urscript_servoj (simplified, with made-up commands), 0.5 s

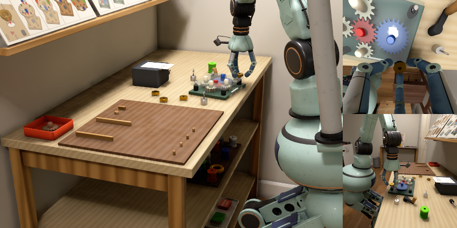R joints 52 14 120 14 40 56, 232 -320 61, 0 0 -100, -48 -88 0, 37, tips 0 -27 147, 23 13 147, -23 13 147. Torso joints 155. Base. Camera -100 1387 554, 32 -88 -36, -94 -33 -1
servoj([0.9109, 0.2480, 2.0865, 0.2364, 0.6996, 0.9834])
rq_move(188)
set_thumb([0.000, -0.027, 0.147])
set_index([0.023, 0.013, 0.147])
set_middle([-0.023, 0.013, 0.147])
set_torso([0.155])
set_base([0.000, 0.000, 0.0000])

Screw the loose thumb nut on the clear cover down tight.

servoj([0.9104, 0.2479, 2.0862, 0.2330, 0.7009, -0.1452])
rq_move(187)
set_base([0.000, 0.000, -0.0001])
